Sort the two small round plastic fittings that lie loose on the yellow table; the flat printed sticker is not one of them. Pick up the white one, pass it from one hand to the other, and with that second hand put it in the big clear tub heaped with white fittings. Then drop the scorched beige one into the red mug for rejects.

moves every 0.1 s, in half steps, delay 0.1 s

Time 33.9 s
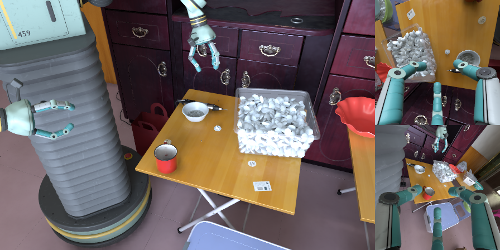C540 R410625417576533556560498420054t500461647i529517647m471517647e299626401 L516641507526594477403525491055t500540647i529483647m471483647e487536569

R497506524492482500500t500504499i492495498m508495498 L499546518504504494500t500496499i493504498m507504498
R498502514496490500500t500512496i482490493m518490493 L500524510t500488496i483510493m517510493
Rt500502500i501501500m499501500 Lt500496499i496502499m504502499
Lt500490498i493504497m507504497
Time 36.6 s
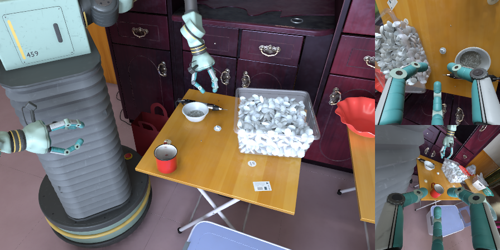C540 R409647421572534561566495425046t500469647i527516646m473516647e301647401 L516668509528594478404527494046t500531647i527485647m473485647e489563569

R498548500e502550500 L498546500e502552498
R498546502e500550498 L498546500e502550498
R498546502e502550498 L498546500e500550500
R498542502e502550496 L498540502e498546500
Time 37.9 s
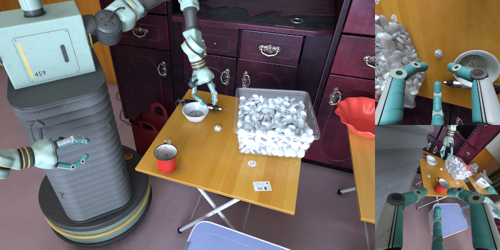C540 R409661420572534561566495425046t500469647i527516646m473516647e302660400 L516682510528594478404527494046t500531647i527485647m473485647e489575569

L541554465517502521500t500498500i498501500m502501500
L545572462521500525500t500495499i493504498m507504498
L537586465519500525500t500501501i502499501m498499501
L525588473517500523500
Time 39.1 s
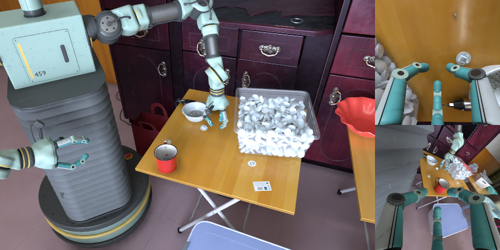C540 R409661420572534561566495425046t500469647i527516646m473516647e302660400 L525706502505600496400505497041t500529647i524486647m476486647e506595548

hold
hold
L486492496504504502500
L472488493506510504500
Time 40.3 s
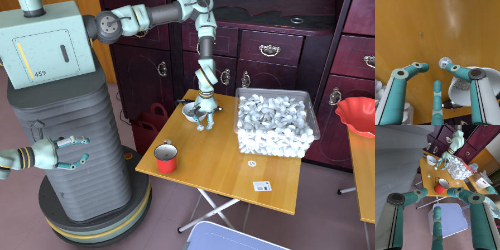C540 R409661420572534561566495425046t500469647i527516646m473516647e302660400 L510706502498600505401497515041t500529647i524486647m476486647e507596547

hold
hold
L498498500
L494498500502506500500
L490500500502512500500
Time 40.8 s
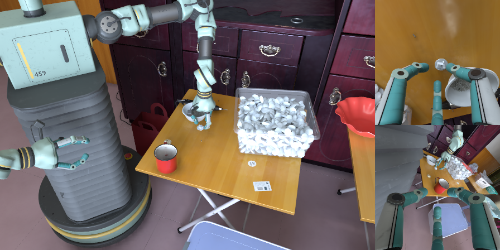C540 R409661420572534561566495425046t500469647i527516646m473516647e302660400 L509706503497600506401496516041t500529647i524486647m476486647e507596547

L486500502502516500500
L486502502500516500500
L484504501500514500500
L486506502500512500500
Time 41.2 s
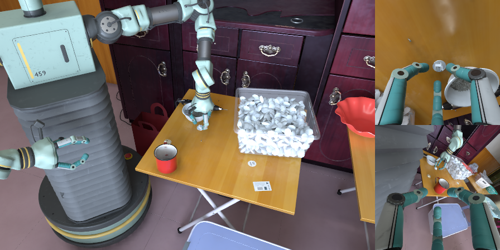C540 R409661420572534561566495425046t500469647i527516646m473516647e302660400 L507707503497600507403496525041t500529647i524486647m476486647e507596547

L490508502500508500500
L494510502
L496510500500502500500
L496510500
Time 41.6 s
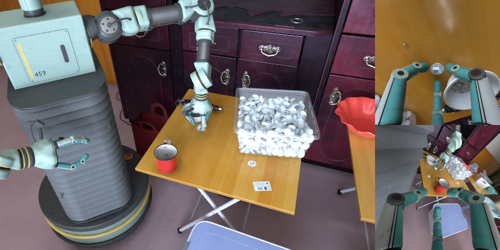C540 R409661420572534561566495425046t500469647i527516646m473516647e302660400 L505709503497600507404495529041t500529647i524486647m476486647e507598546

L498508500
L498506500
L498504500
L498506500
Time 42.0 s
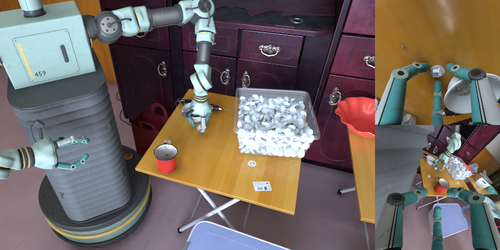C540 R409661420572534561566495425046t500469647i527516646m473516647e302660400 L505710503497600507404495529041t500529647i524486647m476486647e508599546

L498506502
L498508502
L498510502
L498496502
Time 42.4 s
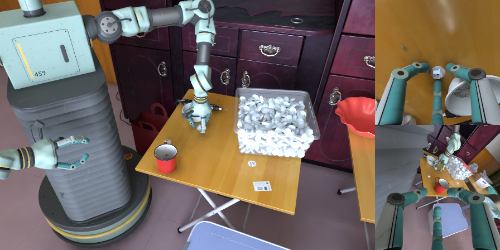C540 R409661420572534561566495425046t500469647i527516646m473516647e302660400 L505711502498600507404496529040t500529647i523487646m476486647e508600545

hold
Li502498502
Li502499501
hold
hold
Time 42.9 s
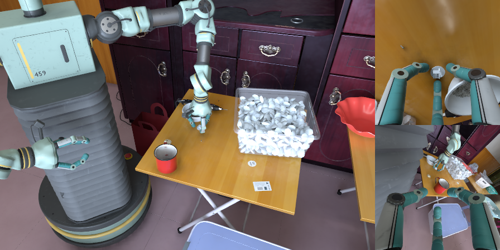C540 R409661420572534561566495425046t500469647i527516646m473516647e302660400 L505711503497600507404495529041t500529647i525486647m476486647e508599545

Lt500491500i493503500m507504500
L498498502500502500500t500497499i497501499m502501499
L498498502t500494497i492504497m507504497
Lt500491496i488507495m511506495
Li489507496m511506496
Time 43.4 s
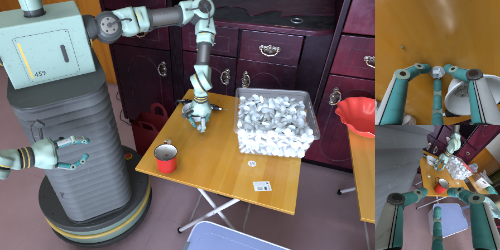C540 R409661420572534561566495425046t500469647i527516646m473516647e302660400 L505711503497600507405495530028t500522645i518489645m481489645e508599545

Lt500500502i500500502m500500502
Lt500505503i505497503m495497503
Lt500501500i500500501m499500500
Lt500494498i492505497m507504497
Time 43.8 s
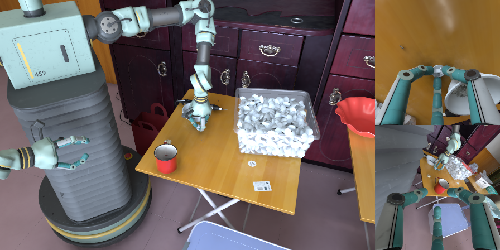C540 R409661420572534561566495425046t500469647i527516646m473516647e302660400 L505711503497600507405495530023t500521646i516491646m483490645e508599545

Lt500492497i490506495m510506496
Lt500501502i503499502m497498503
Lt500501500i500500501m498499501
Lt500497499i495503498m503502499
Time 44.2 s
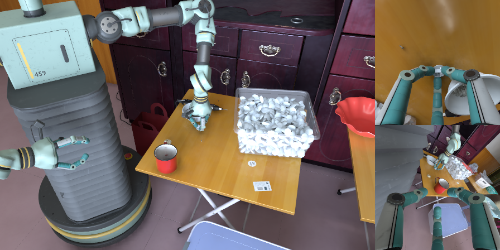C540 R409661420572534561566495425046t500469647i527516646m473516647e302660400 L505711503497600507405495530018t500519646i514492646m485491645e508599545

L498496500i494503498
L494496490t500496499i495503498
L489496480498498500500t500496499i495503498m505503498
L477498469i495504497
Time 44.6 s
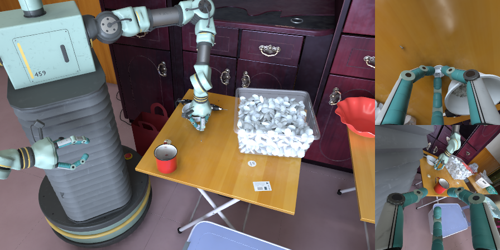C540 R409661420572534561566495425046t500469647i527516646m473516647e302660400 L505711502497600507405495530016t500518646i512493646m486492645e508600545

L465498467498498502500t500496498i494504497m506503497
L449498470498500502500t500495498
L439496474498500502500
L429496480498500502500
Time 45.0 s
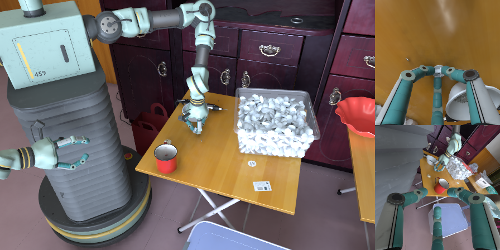C540 R409661420572534561566495425046t500469647i527516646m473516647e302660400 L499711497496600506404495529016t500517646i512493646m486492645e509604543

L426496486498502502500i493504496
L424496491498506504500
L422498499498512504500t500495498m506504497
L422498501498518504500
